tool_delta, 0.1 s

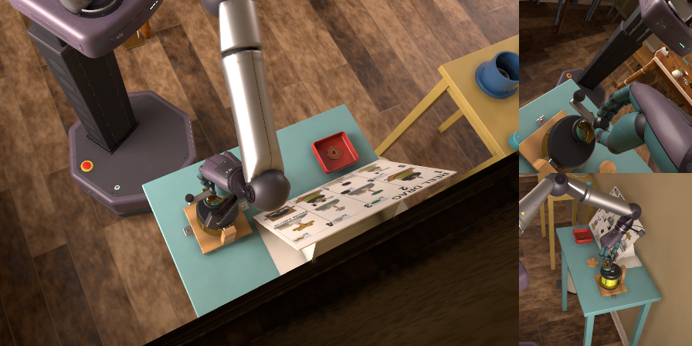R 10 889 303, 0 100 0, -69 0 72, 17, tips 16 31 124, 24 63 126, 7 64 125, -10 43 56, -22 42 51. Base. Camera 1891, 11 93 36, 99 -12 0

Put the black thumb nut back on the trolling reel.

R502500500501500570485t503518494i498488496m500491497r500500500l501499501 B500500500
